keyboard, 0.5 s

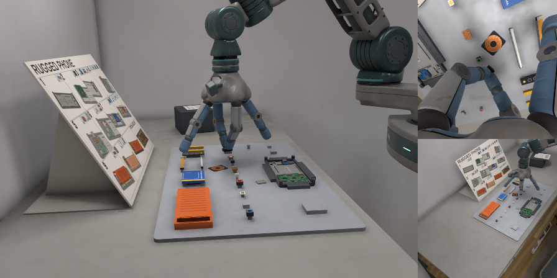R 33 227 879, -1 100 0, -43 0 90, 0, tips 0 -7 157, 106 0 152, 0 7 157, -106 0 152. Camera 286, -1 24 97, 100 4 0

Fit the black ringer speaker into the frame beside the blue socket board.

> d63 r2 s13 q37 index -5 0 3 ring 5 0 3
